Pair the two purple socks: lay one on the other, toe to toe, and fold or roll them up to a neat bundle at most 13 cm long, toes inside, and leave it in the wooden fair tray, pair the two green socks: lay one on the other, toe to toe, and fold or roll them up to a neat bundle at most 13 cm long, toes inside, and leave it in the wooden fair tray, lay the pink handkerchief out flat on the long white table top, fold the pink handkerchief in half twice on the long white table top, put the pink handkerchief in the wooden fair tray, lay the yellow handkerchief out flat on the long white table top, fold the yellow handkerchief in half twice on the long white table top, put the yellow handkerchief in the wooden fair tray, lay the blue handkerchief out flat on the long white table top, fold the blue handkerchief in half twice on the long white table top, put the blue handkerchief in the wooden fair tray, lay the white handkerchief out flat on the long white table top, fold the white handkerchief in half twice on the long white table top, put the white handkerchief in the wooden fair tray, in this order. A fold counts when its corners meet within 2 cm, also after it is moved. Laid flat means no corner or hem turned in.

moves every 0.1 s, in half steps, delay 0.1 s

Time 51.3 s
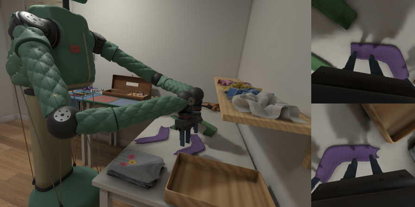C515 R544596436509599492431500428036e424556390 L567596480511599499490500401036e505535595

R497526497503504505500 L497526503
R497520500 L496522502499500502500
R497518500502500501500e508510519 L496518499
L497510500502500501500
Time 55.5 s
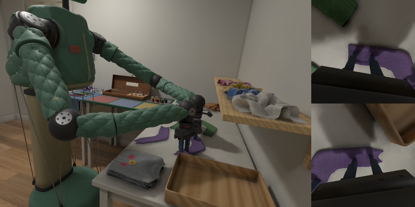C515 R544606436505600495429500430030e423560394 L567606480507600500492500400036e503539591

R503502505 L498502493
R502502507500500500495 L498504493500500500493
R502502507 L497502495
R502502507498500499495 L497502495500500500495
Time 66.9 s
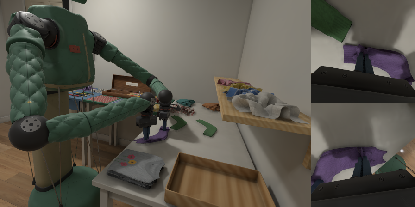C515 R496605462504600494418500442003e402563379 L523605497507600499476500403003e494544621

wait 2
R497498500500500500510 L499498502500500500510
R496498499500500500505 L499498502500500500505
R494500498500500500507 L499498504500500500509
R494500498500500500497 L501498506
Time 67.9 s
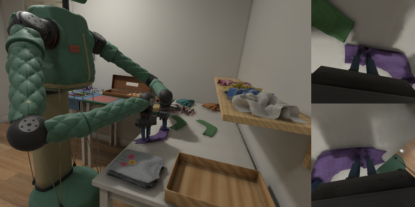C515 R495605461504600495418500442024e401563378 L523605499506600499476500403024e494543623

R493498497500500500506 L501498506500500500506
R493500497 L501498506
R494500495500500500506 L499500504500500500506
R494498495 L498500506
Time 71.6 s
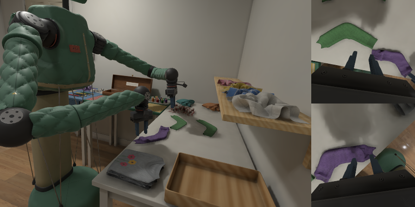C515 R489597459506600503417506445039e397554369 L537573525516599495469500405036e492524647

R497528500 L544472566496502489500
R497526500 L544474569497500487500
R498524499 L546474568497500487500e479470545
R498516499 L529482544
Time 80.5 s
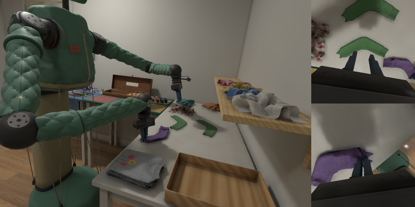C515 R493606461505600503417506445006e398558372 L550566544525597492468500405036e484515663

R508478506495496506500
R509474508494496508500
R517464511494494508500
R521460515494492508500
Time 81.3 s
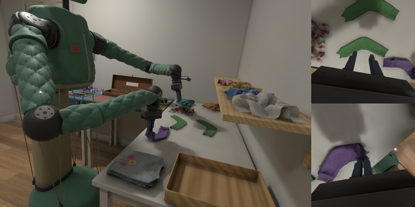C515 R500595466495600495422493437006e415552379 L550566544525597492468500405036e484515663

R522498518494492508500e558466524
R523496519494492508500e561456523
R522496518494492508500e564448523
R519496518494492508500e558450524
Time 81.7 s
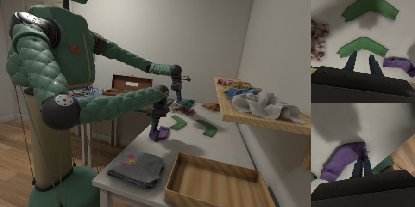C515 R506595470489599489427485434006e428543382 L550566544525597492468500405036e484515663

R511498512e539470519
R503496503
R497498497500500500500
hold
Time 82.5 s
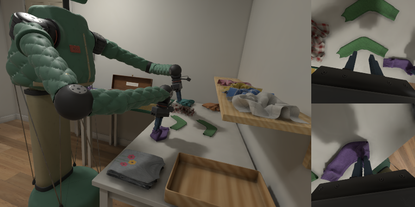C515 R510595473485598485431479431006e436535385 L550566544525597492468500405036e484515663

R521510522491488508500e554466544
R515512517492490507500e541482541
R507514513495494503500
R506514512496496502500
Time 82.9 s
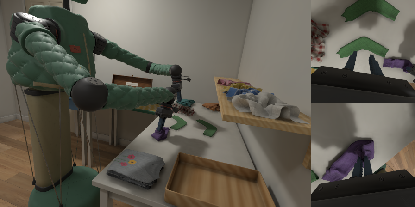C515 R514598478481596478438471428006e445530393 L550566544525597492468500405036e484515663

R504516511497496503500e525494530
R505514507497496503500e526482526
R505508504496496502500e525478523
R500504503496498502503e518488519
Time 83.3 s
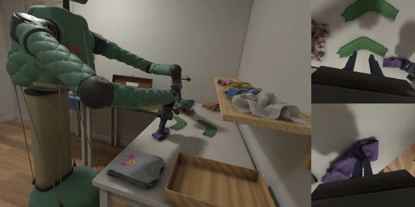C515 R516602480479594474441467427006e450527397 L550566544525597492468500405036e484515663

R497500500499500502510e511496514
hold
R497496497501500498508
hold
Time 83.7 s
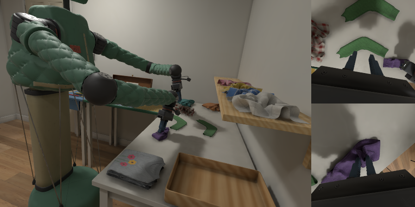C515 R516602481479594473441465427024e451526398 L550566544525597492468500405036e484515663

R497498500500500500500
hold
hold
hold
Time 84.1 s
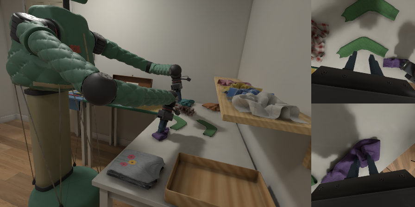C515 R516602481479594473441466427024e451526398 L550566544525597492468500405036e484515663

hold
hold
R497496497
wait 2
R498494499
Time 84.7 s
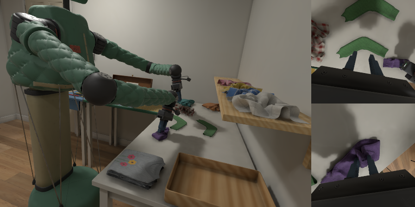C515 R516602481479594473441466427024e451526398 L550566544525597492468500405036e484515663

R500480500504500495500
R500464503508500493500
R500456503511500493500
R497460503511500493505
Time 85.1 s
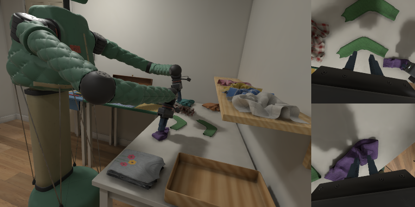C515 R516598481482595476440470426024e450524396 L550566544525597492468500405036e484515663

R495464496511500486500
R490468490512502482511
R481470479514502480500
R471472469515502479505
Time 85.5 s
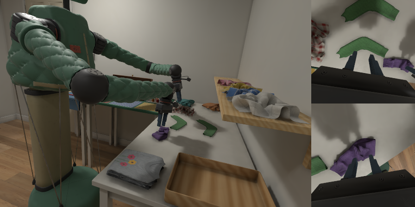C515 R515591480492598484437483424035e446522389 L550566544525597492468500405036e484515663

R462476461513502477500
R459480459512502482500
R473488473507502488500
R490494490
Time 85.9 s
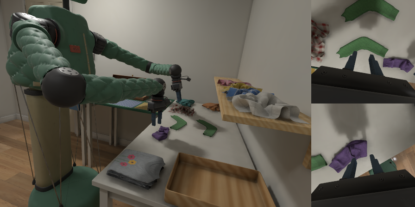C515 R508586472507600494435500424040e431522372 L550566544525597492468500405036e484515664

hold
hold
hold
hold
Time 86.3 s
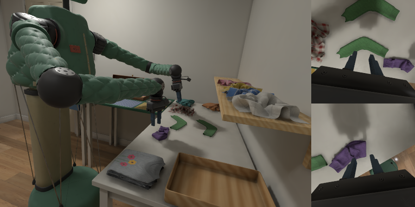C515 R508586472507600494435500424040e431522373 L550566544525597492468500405036e484515664

R495496496
hold
R497498497
hold
hold
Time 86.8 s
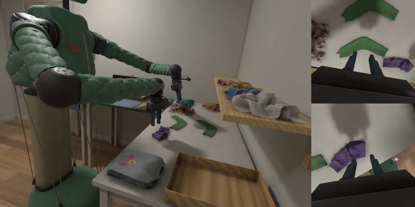C515 R508586472507600494435500424040e431522372 L550566544525597492468500405036e484515663

hold
R515498533500490503497
R533500568501480506496
R537504584501476506500
R537508576499478504500
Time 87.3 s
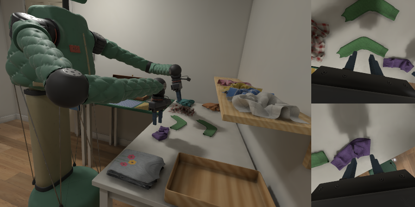C515 R512587481504600495442498418036e440523382 L550566544525597492468500405036e484515664

R530508565499478504500
R526510560502478504496
R521514553502478504500
R518516545501478506500
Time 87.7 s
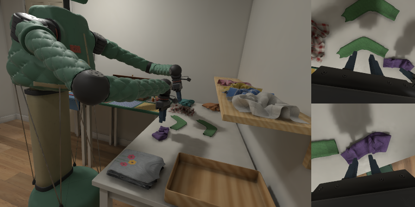C515 R519590495502600495456496410032e449524394 L550566544525597492468500405036e484515663

R514516540501476506500
R512518533501478506500
R507524526499482502500
R504528521498488499497
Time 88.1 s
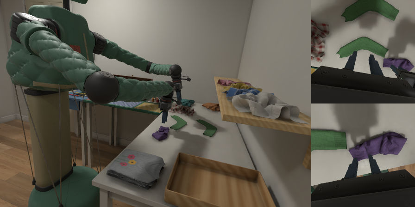C515 R523594503498600495471495404032e454525402 L550566544525597492468500405036e484515663

R502532514498490499497
R501532508499492502500
R499532504499494502500e508510522
R499530502
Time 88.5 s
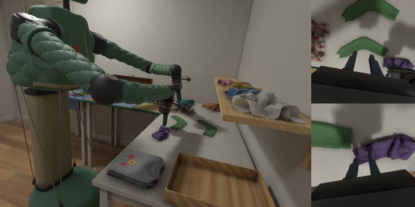C515 R523601506498600494478493403029e455527406 L550566544525597492468500405036e484515663

R498516499
hold
hold
hold
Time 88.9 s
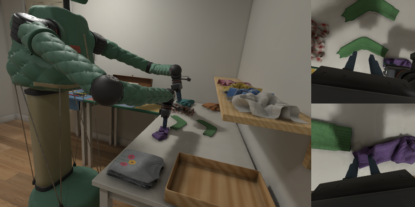C515 R523605506498600493479493403029e455528406 L550566544525597492468500405036e484515663

R498498499
hold
hold
R499498502
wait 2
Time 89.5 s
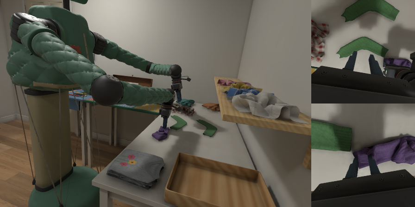C515 R524605506498600493479493403029e455528406 L550566544525597492468500405036e484515663

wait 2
R498498499
R498502499
R497504497
R497504497
hold
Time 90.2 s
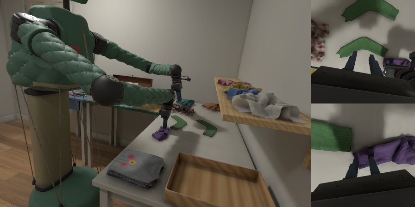C515 R524606506498600493479493403029e455528406 L550566544525597492468500405036e484515663

hold
R497504497
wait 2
R497504497500500500496
R497502495
R496502492500500500491
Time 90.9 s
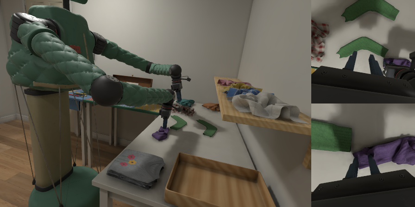C515 R524606506498600494479493403025e454529406 L550566544525597492468500405036e484515663

R495502491
R495502491498500499494
R495502491
R496504492500500500495
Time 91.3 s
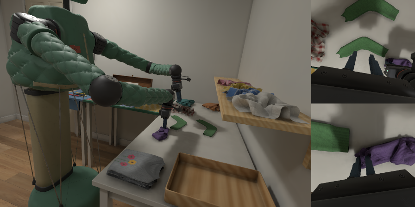C515 R523606505499600493479493403014e454528405 L550566544525597492468500405036e484515663

R496502492
R495502493500500500497
R497504495
R497504495
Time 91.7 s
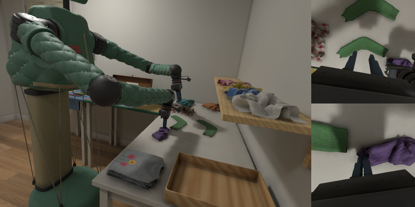C515 R523606504498600493479493403005e454528404 L550566544525597492468500405036e484515663

R497502495
hold
R498504496500502500490
hold
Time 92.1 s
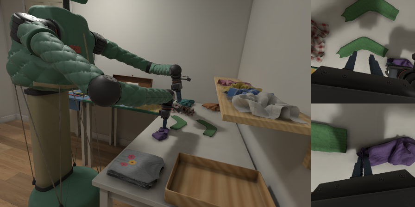C515 R523606503498600493478493403004e453528404 L550566544525597492468500405036e484515663

R497502497500500500500
hold
hold
R497504497
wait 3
R498490496506500499500
R496482492510500498500
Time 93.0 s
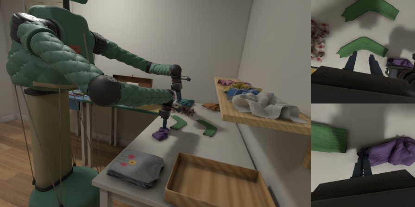C515 R523606503498600494478494403004e453528403 L550566544525597492468500405036e484515663

R494476488514500496500
R491472485515500497500
R491462480521502496500
R490456474525504494500
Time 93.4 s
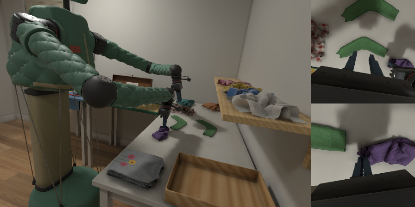C515 R522601501501600504478504403004e448528395 L550566544525597492468500405036e484515663

R488458467529506493500
R488464464529504493500
R488476464526504493500
R487486469523504493500
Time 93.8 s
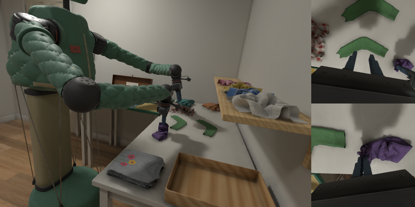C515 R520593494506597523476524406004e436530382 L550566544525597492468500405036e484515663

R488492470522504495500
R488494470522502495500
R488494470523502493500
R487494472521504494500
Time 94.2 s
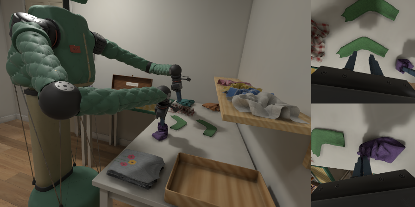C515 R518592488510592538475539412004e425534373 L550566544525597492468500405036e484515664

R491496482514502496500
hold
hold
hold
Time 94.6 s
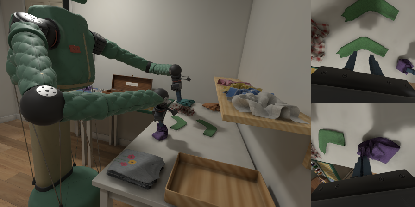C515 R517592485513588545475547415004e420536371 L550566544525597492468500405036e484515664

hold
R497496497
hold
hold
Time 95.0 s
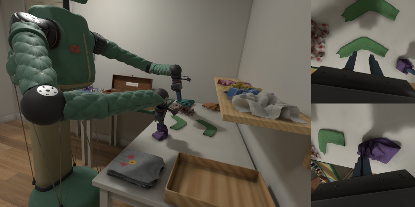C515 R517592485513588545475547415004e420536371 L550566544525597492468500405036e484515663

hold
R491504482511506496500
R484510466522510492500
R480514458529512490500
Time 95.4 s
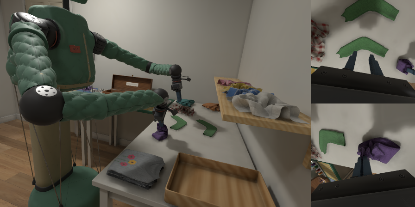C515 R516592482516586549473551418004e413538367 L550566544525597492468500405036e484515663

R484512466527512489500
R486516473522510492500
R488520477515506494500
R489520481512504494500
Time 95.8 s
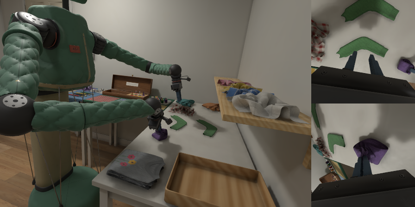C515 R513595476524576560472565429004e403542363 L550566544525597492468500405036e484515664

R490520484512506494500e473516496
R490514487512506494500
R492508491511504496510
R497502495508502496506
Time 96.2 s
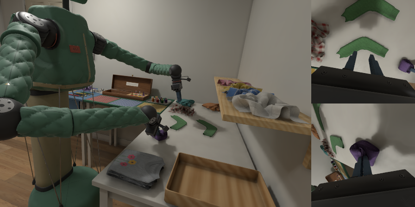C515 R512599473529570565472572436004e395545361 L550566544525597492468500405036e484515664

R500498497
hold
hold
hold
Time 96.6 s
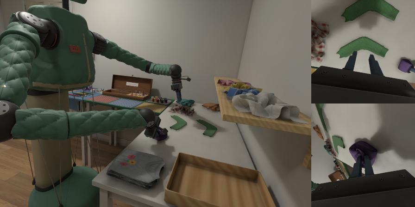C515 R512600472531567568472574439010e393547361 L550566544525597492468500405036e484515664

R497496500500500500510
hold
hold
hold
hold
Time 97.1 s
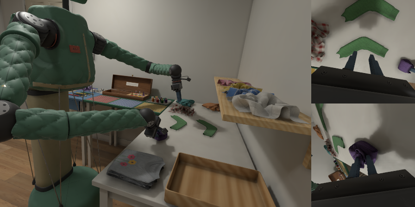C515 R512600472531567568472574439020e393546361 L550566544525597492468500405036e484515664

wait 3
R494498501
hold
R497498500
hold
hold
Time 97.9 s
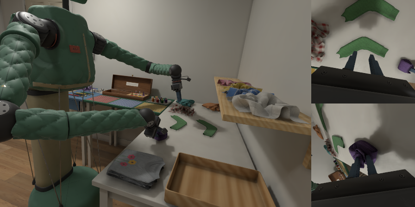C515 R512600473531567568472574439020e393547361 L550566544525597492468500405036e484515664

hold
R493496489497500500500
R491494480
R489490476497500500500
R489488481499500502500
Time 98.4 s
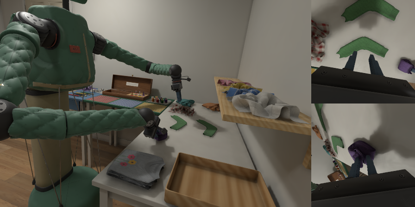C515 R510599469531568566472573438020e392545359 L550566544525597492468500405036e484515664

R491486485496500502500
R492484488496500502500
R495478491489500504500
R493472492481500508500
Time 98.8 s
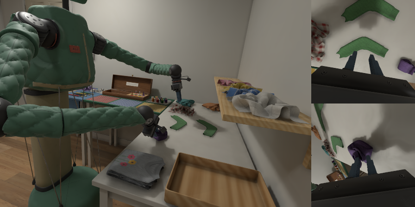C515 R509597467529572563470570435020e392542357 L550566544525597492468500405036e484515664

R494464495477500510500
R494460495476500511500
R494464495477500512500
R492468494476500511500
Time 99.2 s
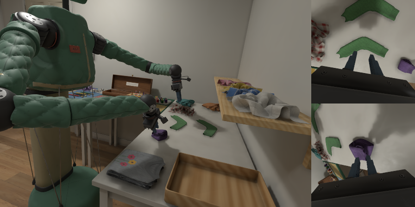C515 R508590466524582552466558426020e397537357 L550566544525597492468500405036e484515664

R494474498475500508500
R496480502474500507500
R499484507475502506500
R501486511473502504500e558476524
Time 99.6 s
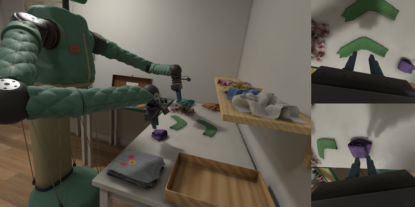C515 R508586466519592534462539416020e407530358 L550566544525597492468500405036e484515664

R501488518472500506500
R504488521474500507500
R504492527474502507500
R506492525475502506500
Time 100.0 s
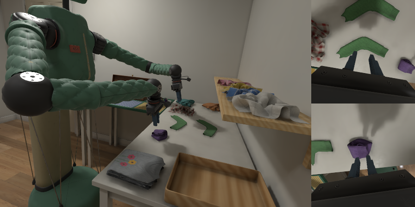C515 R509584471515598516460521411020e420525365 L550566544525597492468500405036e484515664

R503494515483500502500
hold
hold
hold
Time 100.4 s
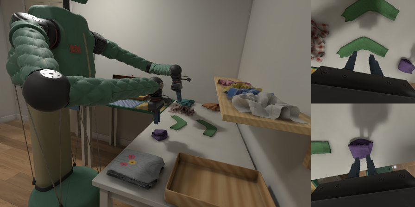C515 R510584473514599508460513409020e425524368 L550566544525597492468500405036e484515663

R500498500500486500507
R503500503500470497515
R506500502498464496500
R506500499497464495520
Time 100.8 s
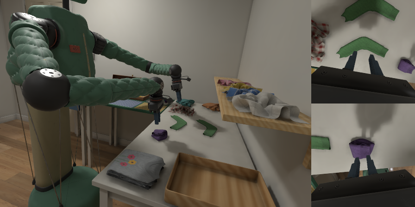C515 R511584473514599510476513404035e425523368 L550566544525597492468500405036e484515664

R504500501497462495500
R503502500498462496507
R503502500498464496500
R503504500498464496508
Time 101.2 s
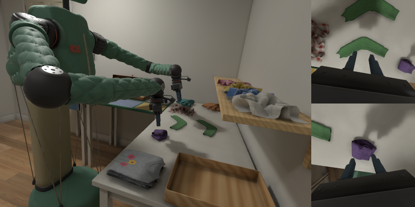C515 R512585473514598512500512401048e426521368 L550566544525597492468500405036e484515664

R502506501498464496500
R503506503498464496507e512490504
R503506503498464496500
R503506500498464496507
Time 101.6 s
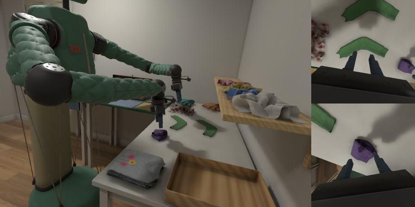C515 R513587474513598514530510405063e428519368 L550566544525597492468500405036e484515664

R500510500498464496500
R502508501498464496507
R502508501498464496500
R502510501498462496507
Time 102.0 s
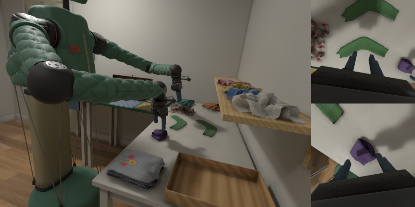C515 R514589474512598516551507414077e428518368 L550566544525597492468500405036e484515664

R500512500497462495500
R499510502497464495507
R499512502498464496500
R500512503498464496507
